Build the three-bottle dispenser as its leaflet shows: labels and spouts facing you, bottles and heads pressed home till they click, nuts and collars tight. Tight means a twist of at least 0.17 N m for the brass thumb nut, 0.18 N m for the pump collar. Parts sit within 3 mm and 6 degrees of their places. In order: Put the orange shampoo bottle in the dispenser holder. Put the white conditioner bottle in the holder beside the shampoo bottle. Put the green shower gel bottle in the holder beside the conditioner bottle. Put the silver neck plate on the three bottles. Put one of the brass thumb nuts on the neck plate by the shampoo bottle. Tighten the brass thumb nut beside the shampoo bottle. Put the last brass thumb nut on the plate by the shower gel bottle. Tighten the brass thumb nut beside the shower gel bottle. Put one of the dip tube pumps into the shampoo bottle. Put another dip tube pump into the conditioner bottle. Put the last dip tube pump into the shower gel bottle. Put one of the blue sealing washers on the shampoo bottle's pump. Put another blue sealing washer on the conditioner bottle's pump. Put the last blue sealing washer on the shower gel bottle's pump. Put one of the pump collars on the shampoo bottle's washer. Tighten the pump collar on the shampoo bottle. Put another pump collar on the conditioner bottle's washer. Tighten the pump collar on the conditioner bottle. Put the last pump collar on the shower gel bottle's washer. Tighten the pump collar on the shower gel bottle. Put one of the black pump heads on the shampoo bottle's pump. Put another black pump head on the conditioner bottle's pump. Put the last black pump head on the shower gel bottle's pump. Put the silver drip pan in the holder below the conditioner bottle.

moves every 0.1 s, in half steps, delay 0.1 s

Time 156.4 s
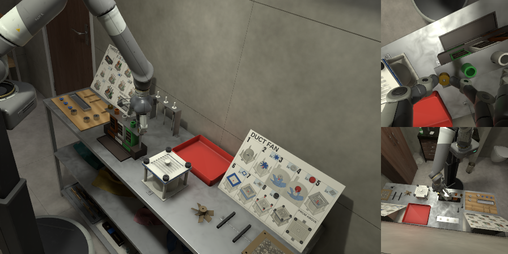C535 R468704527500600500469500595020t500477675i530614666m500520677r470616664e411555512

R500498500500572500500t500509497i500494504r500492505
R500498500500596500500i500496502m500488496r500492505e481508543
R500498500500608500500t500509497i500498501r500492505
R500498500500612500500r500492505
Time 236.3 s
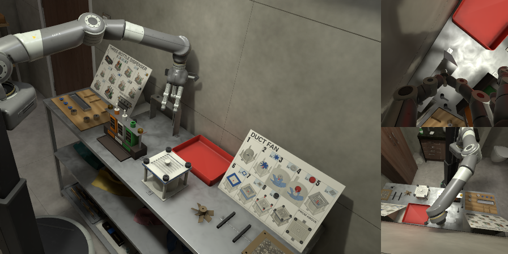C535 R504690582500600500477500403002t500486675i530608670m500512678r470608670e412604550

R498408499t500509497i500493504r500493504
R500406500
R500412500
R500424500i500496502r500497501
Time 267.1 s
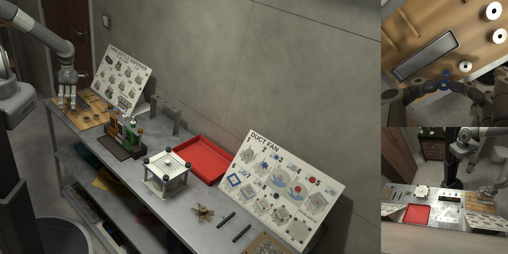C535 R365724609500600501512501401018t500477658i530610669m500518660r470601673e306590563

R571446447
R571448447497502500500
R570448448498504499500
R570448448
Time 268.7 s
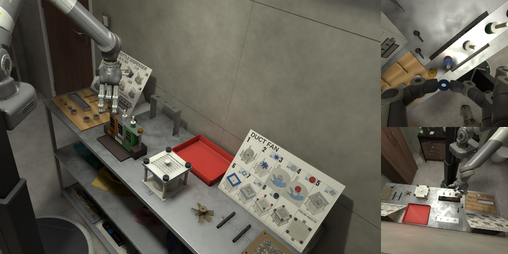C535 R432692559499600501505501400018t500477658i530610669m500518660r470601673e355565559

R568512450
R549518465501502498500
R527520478
R510512490
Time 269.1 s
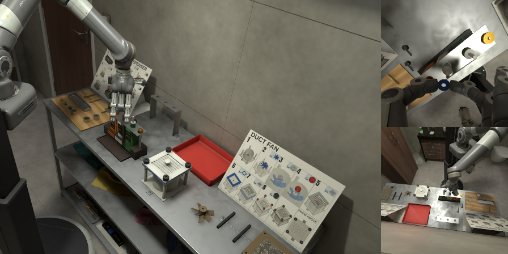C535 R446696549499600502504502400018t500477658i530610669m500518660r470601673e368568559

hold
R500500500
R500500500500502500500
hold
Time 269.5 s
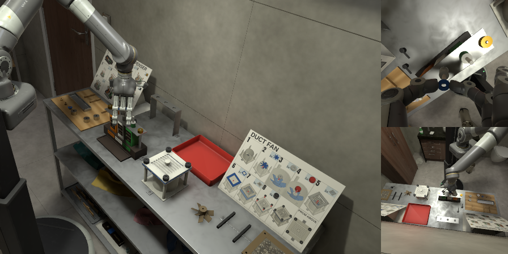C535 R446697548500600502504502400018t500477658i530610669m500518660r470601673e368569559

hold
R500504500
R500508500
R500508500
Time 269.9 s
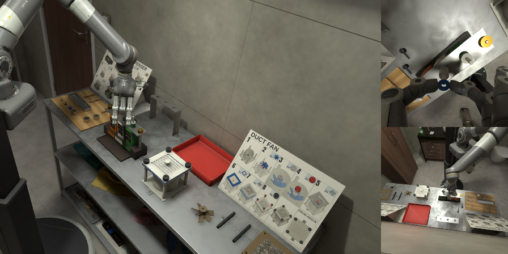C535 R446697548500600502503502400018t500477658i530610669m500518660r470601673e368569559

R500506500
R500506500
R500506500
R500508500
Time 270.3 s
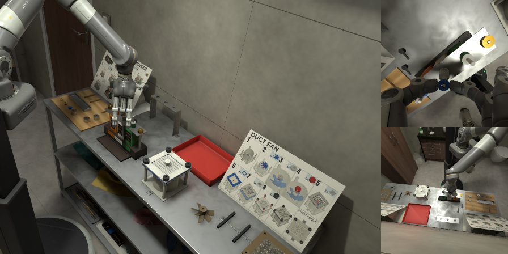C535 R446699548500600502503502400018t500477658i530610669m500518660r470601673e369570560

R500510500
R500512500
R499512502
R499510502
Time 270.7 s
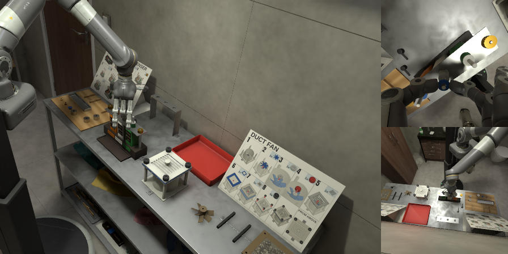C535 R446701548499600502503502400018t500477658i530610669m500518660r470601673e370572560

R500510500
R500510500
R500510500
R500508500
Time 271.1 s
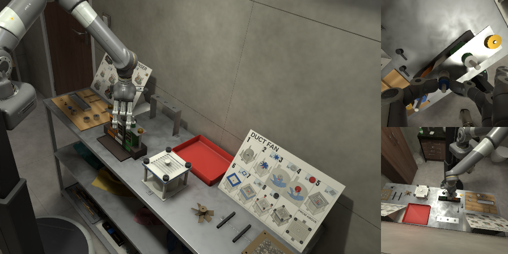C535 R446704549499600502503502400018t500477658i530610669m500518660r470601673e371573561

R500506500
Rm500497500r500499500
R500504500
R500500500
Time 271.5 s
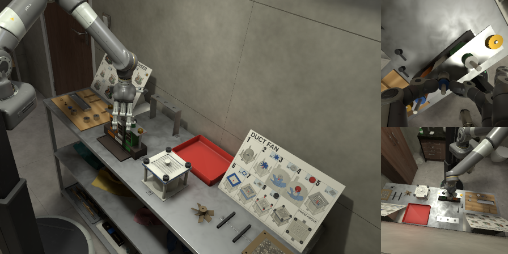C535 R446704548500600501503501400017t500477658i530610669m500518659r470600674e371573561

hold
hold
R500502500
Rt500504498
hold
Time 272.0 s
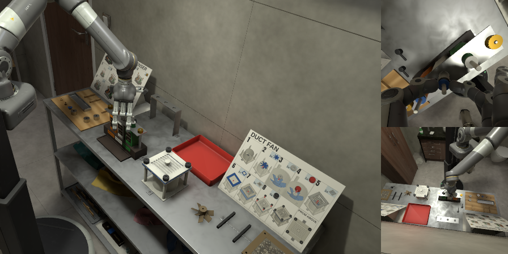C535 R446704548500600501503502400018t500477658i530610669m500518659r470600674e371573561

Rt500502499m500498500
R500502500499500502500t500500501i500501500m500499500
Rt500498500m500501500
Rt500497500m500503500
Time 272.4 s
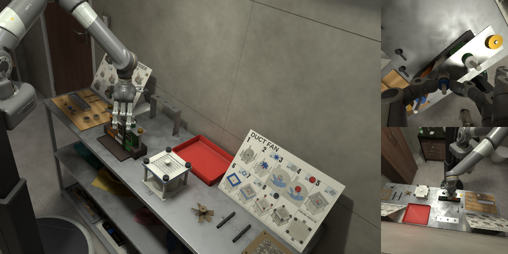C535 R446704548499600501503501400018t500476658i530609669m500518659r470600674e371573561

Rt500496499i500500501m500505500
Rt500492501i500503498m500509500r500507496
Rt500495500i500508494r500514492
Ri500507495m500505501r500516490
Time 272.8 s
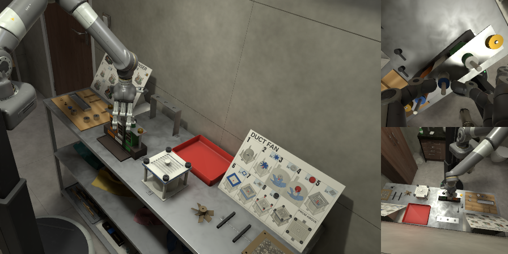C535 R446704548499600501503501400030t500471658i530609669m500525659r470603672e371573561

Rr500514490
Ri500509492r500512491
Ri500508493
Rr500505496
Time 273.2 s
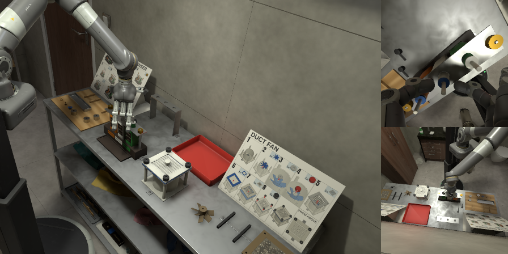C535 R446704548499600501503501400035t500469658i530619662m500528660r470621660e371573561

Ri500504496
Ri500502498r500501499
R500494500
R500486500
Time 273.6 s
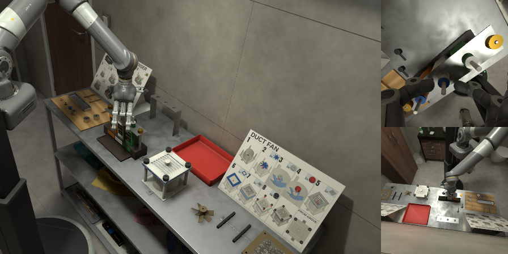C535 R446704548499600501503501400035t500469658i530624657m500528660r470624658e371573561

R498476499
R498466499
R499462502
R500464500
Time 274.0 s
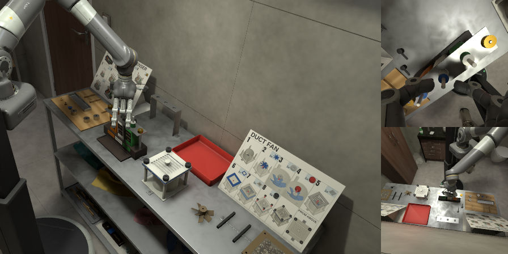C535 R446697549499600501503501400035t500469658i530624657m500528660r470624657e368569559

R501476498
R500490500
hold
hold
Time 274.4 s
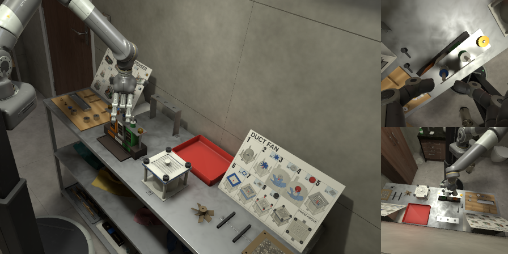C535 R446694548499600501503501400035t500469658i530624657m500528660r470624657e367567558

R487488510t500501500m500498500
R471478520t500505498i500496503m500492497r500497503
R448478536500498500500t500502499i500501500m500498499r500501500
R431486547t500506498i500496503m500492497r500496503
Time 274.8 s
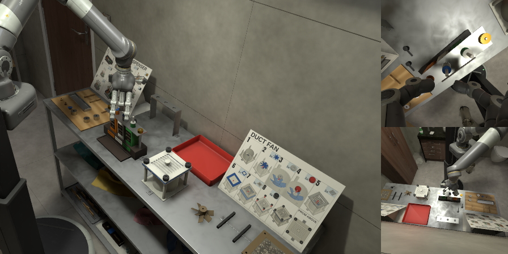C535 R442691551499600501503501400029t500471657i530623658m500524659r470624658e360564558

R422494556t500501501i500502498m500501502r500501499
R418500560500498500500t500501500i500500501m500496500r500501499
R417508559t500505498i500496503m500492497r500500499
R418516557t500500501i500502499m500502501r500505496
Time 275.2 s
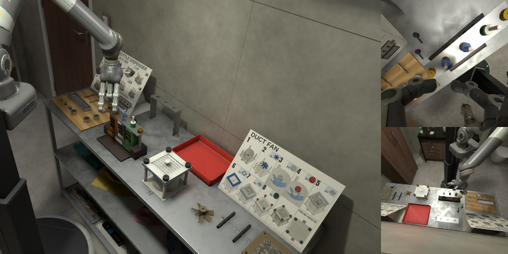C535 R425690564499600501505501400024t500473657i530623658m500521659r470621660e343562558

R419526556500498500500
R421534557r500506494
R423542554r500505496
R425546552500498500500e442538512
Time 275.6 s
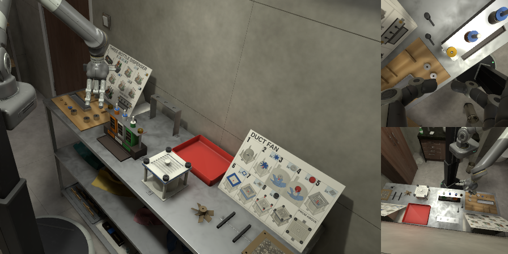C535 R407696577500600501505501400026t500474658i530625657m500523660r470621660e329567559

R429550551r500503497
R429554551500498500500r500503497
R430558549r500503497
R433558549r500505496
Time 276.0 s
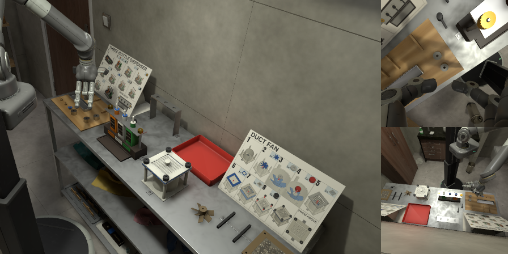C535 R391708588500600500507500400027t500473658i530625657m500524660r470621660e318577562

R433558549
R430558549500498500500r500503497
R431560547
R434560547503498500500
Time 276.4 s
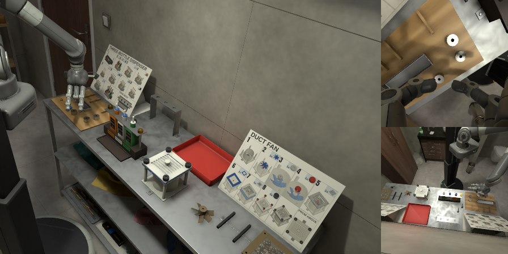C535 R376721599500600499507499400027t500473658i530625657m500524660r470625656e309588564

R437556544503498500500
R443548539r500499501
R457538532
R471526523
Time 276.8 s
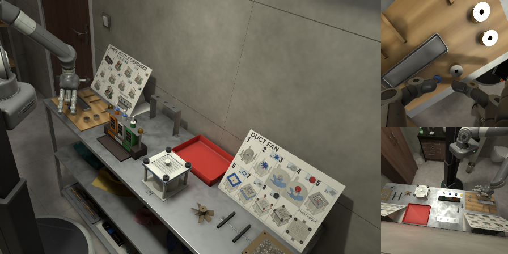C535 R362733608500600500508500400027t500473658i530625657m500524660r470625657e303598564

R486512512
hold
hold
hold
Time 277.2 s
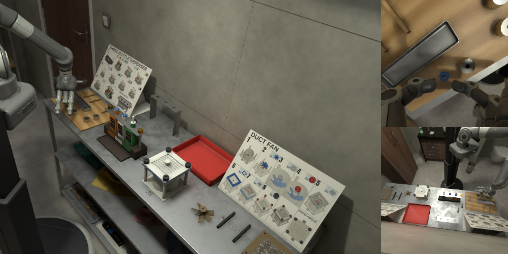C535 R360735610500600500508500400027t500473658i530625657m500524660r470624657e302600564

R500512500
R500526500
R500532500
R501530498
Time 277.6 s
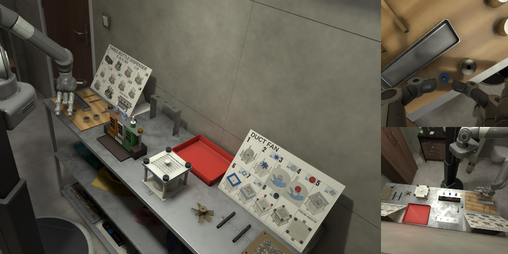C535 R359740610500600500508500400027t500473658i530625657m500524660r470624657e303603565

R501526498
R500518500e496520502
Re497510500
R500502500
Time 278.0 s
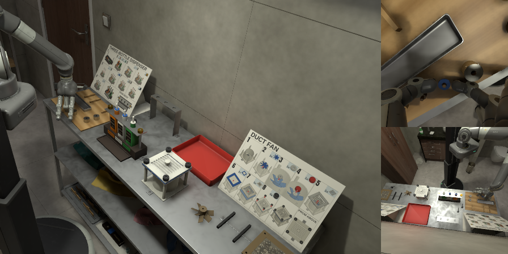C535 R360744610500600500508500400027t500473658i530625657m500524660r470624657e303607566

hold
hold
Rt500505500m500496500
Rt500508500m500493500
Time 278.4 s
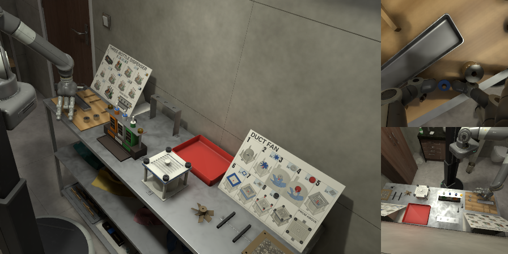C535 R360744610500600500508500400026t500474658i530625657m500523660r470624657e303606566

Rt500502499i500499501m500497499r500498501
Rt500502499i500495505m500496498r500493506
Rt500501498i500491507r500493506
Rt500503499i500491507m500496498r500492506
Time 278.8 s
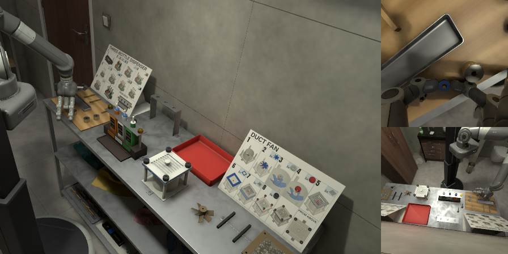C535 R360744610500600500508500400019t500477658i530620661m500520659r470619661e303606566

Ri500492506r500492506
Ri500492506r500492506
Rm500496499r500492505
Ri500492506r500492505
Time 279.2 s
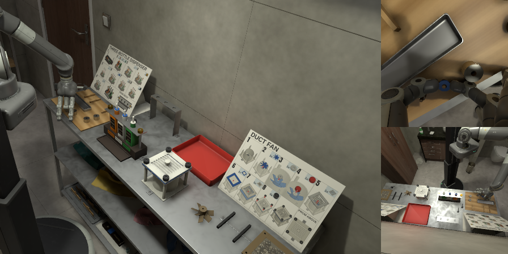C535 R360744610500600500508500400018t500478658i530616664m500519659r470610668e303606566

Rr500494504
Rt500503499i500492505r500494503
R499502502502498501500
R499500502
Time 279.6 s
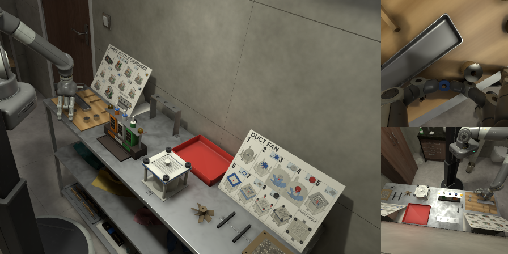C535 R360744610500600499508499400018t500478658i530615665m500519660r470602673e303607566

R500494500i500492505r500498501
R500488500
R500482500i500492505m500496498
R500478500i500492505
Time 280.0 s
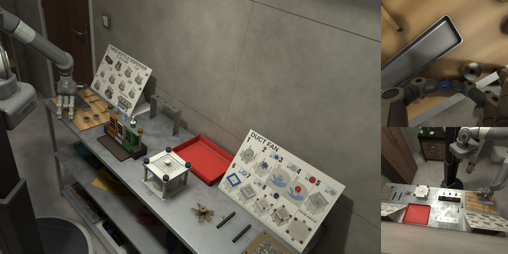C535 R359741610500600500508500400018t500478658i530608669m500519660r470600674e303604565

R500472500i500492504
R500470500
R502482501
R502494501
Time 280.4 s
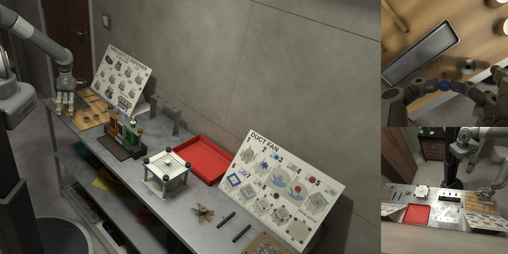C535 R359736610500600500509500400018t500478658i530600674m500519660r470600674e302600564

R500500500
hold
R501498498
R514488488
R532476477
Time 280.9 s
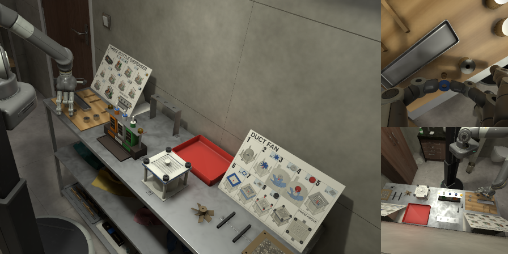C535 R360735610500600500509500400018t500478658i530599674m500519660r470600674e303599564

R550460463
R562450455
R568444450e534452499
R574442446e535452498
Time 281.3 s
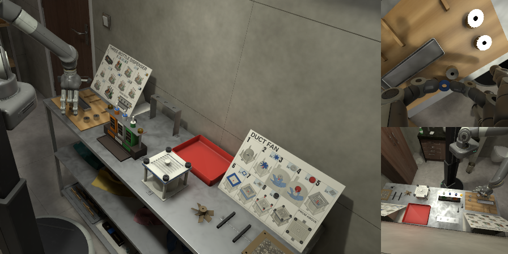C535 R371726601500600501509501400018t500478658i530599674m500519660r470600674e309589564

R572442445
R574442446
R574442446
R574442446
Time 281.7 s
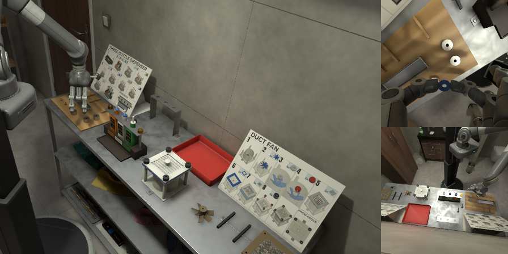C535 R388713589500600501509501400018t500478658i530599674m500519660r470600674e319577563

R574442446
R574444446
R575448445
R576452443
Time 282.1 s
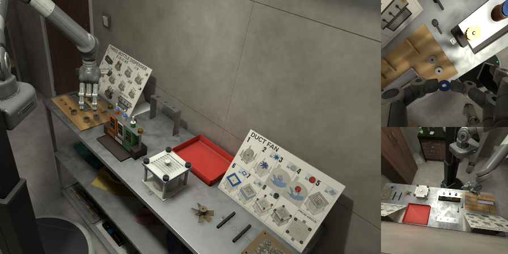C535 R404700577500600501509501400018t500478658i530599674m500519660r470600674e331568560

R579456443499500502500
R580462441
R583470438
R583474438
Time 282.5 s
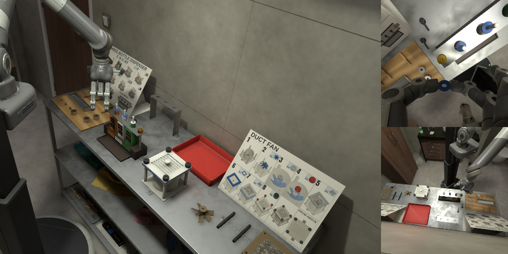C535 R421691564499600501509501400018t500478658i530599674m500519660r470600674e345562557

R586482438
R587492436e577506497
R587500436e581514498
R584508437e583518495
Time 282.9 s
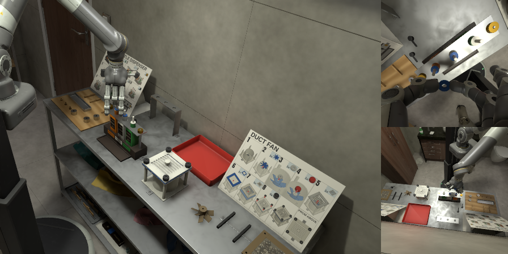C535 R440688550499600500509501400018t500478658i530599674m500519660r470600674e363563556

R577520442e582524494
R568530450501500498500e576528494
R543534468
R522534485
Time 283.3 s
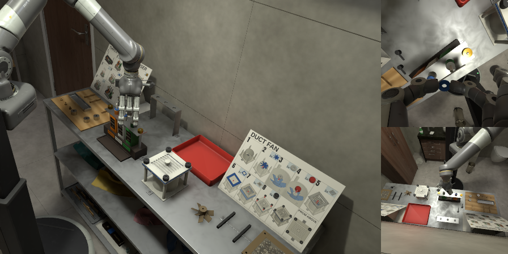C535 R457693538498600501509501400018t500478658i530600674m500519660r470600674e379568555

R507520495
R500506500
hold
hold
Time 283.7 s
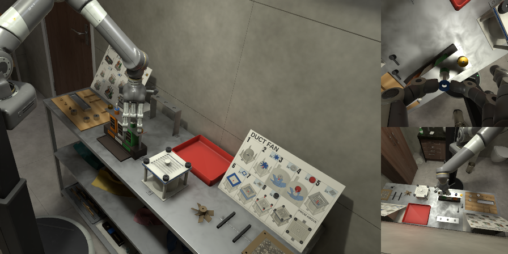C535 R458697537499600501509501400018t500478658i530600674m500519660r470600674e381570556

hold
R500504500499500502500
R498506499
R500508500
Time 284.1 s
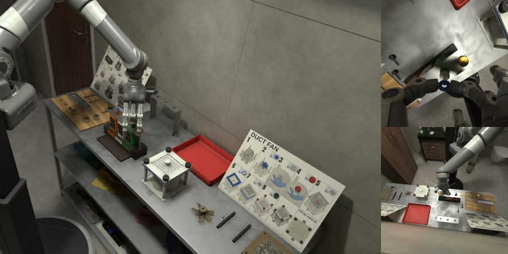C535 R458698537498600500509500400018t500478658i530600674m500519660r470600674e381571556

R500506500
R500506500
R500506500
R500508500
